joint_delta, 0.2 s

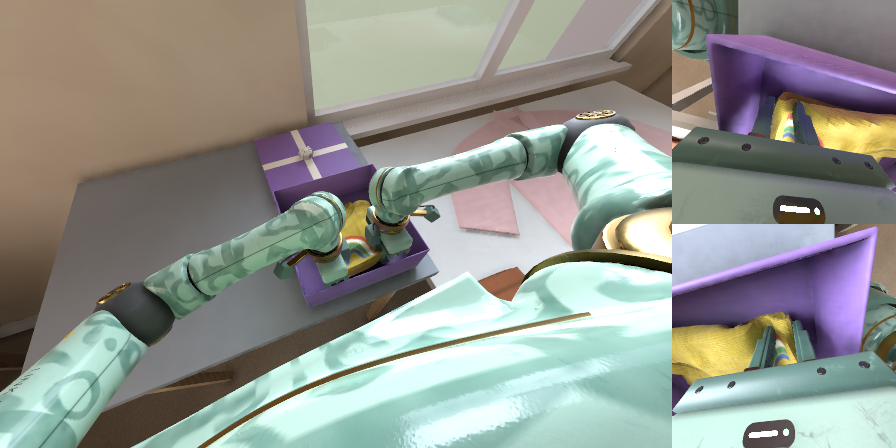R joints 72 59 -95 133 97 -98 21, 299 -227 35, -11 0 -99, -99 8 11, 25. L joints 58 -2 -81 98 101 -125 43, 299 -93 35, -12 -5 -99, 99 -7 -11, 26. Torso joints 312. Base. Head -25 58. Camera 139 -29 533, 48 -22 -85, -42 -91 0

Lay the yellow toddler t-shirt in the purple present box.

R504501501503510498501500 L505500498505510498508500 B500500500
